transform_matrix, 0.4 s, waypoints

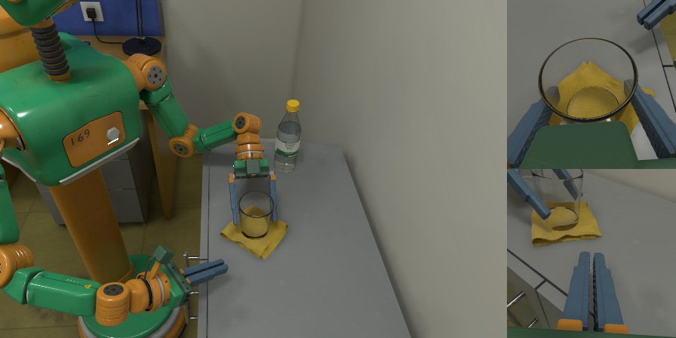R 458 30 50, 19 90 -39, 98 -20 1, 4. L 429 179 48, 61 -53 -59, -65 -76 1, 80. Camera 761 -264 738, -45 57 -69, 76 65 5
right matrix: 0.069 0.980 0.189 0.458 0.381 -0.201 0.902 0.030 0.922 0.010 -0.387 0.050; gripper: 0.004
left matrix: 0.450 -0.655 0.608 0.429 -0.381 -0.756 -0.532 0.179 0.808 0.008 -0.589 0.048; gripper: 0.080

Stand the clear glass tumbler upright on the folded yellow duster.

right matrix: 0.069 0.979 0.189 0.458 0.381 -0.201 0.902 0.030 0.922 0.010 -0.387 0.050; gripper: 0.007
left matrix: 0.449 -0.654 0.608 0.421 -0.380 -0.756 -0.533 0.186 0.809 0.009 -0.588 0.055
